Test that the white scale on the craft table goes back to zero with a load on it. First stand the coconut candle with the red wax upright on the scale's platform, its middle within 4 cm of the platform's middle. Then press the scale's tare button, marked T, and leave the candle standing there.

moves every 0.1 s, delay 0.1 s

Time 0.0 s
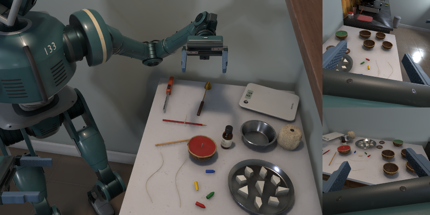C543 R433648352599511507509474404110e336696379 L531633435488520403401506514110e490671518

hold
L499509501502498500500
L498524504504494501500
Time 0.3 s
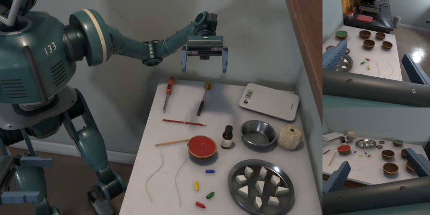C543 R433648352599511507509474404110e336696379 L531634435488521403401506514110e490671518

L497538506507490503500
L496548506509488503500
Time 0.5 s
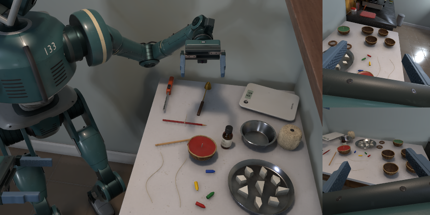C543 R433648352599511507510474404110e336696379 L530640436493524403400505508110e486673519

L497552506510487503500
L498552505511486503500
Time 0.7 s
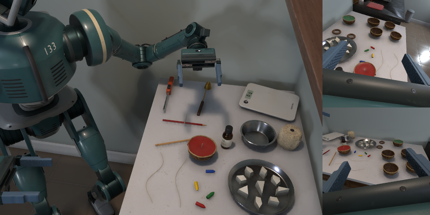C543 R433648352599511507510474404110e336696379 L530651437502531405400502499110e479677521

L498550504511486503500
L499547502511486503500
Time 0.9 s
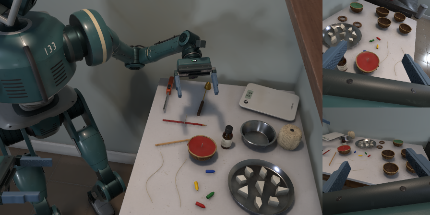C543 R433648352599511507510474404110e336696379 L529662438511539409401500488110e471679523

L501543500511485504500
L503540499511485504500
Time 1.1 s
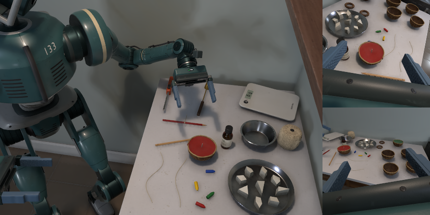C543 R433648352599511507510474404110e336696379 L529672438520547414403499478110e465681525

L503536497510487503500
L504531496509488503500
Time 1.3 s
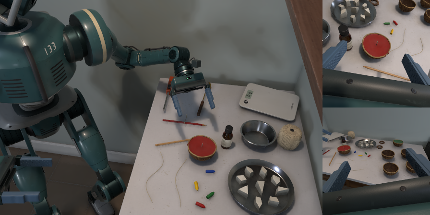C543 R433648352599511507509474404110e336696379 L530681438527554420406499467110e462681525

L503521497507491502500
L501509499
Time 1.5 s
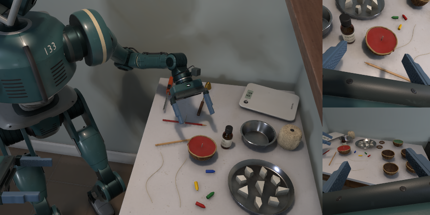C543 R433648352599511507509474404110e336696379 L531687437533559426409499459110e461682525

L500501500501499500500
hold
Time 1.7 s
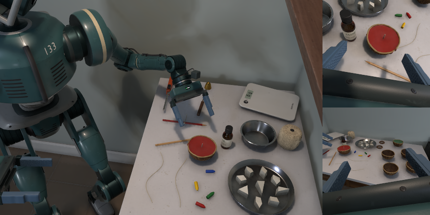C543 R433648352599511507509474404110e336696379 L531688437534560428410500457110e461682524

hold
L499504494
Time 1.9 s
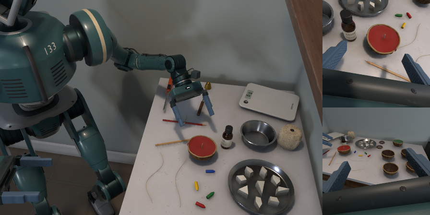C543 R433648352599511507509474404110e336696379 L531688437534560428410500457110e461682524

L496510483
L497514476e500519477
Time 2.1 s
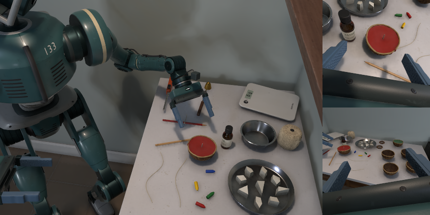C543 R433648352599511507509474404110e336696379 L530689435534561428410500457110e462682524

L500517474e496527464
L504519474e495528458
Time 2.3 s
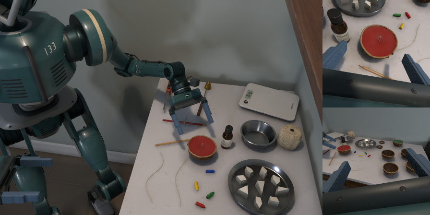C543 R433648352599511507509474404110e336696379 L530693428534560428410500457110e461689515

L508519476e497522461
L509517479e502513472
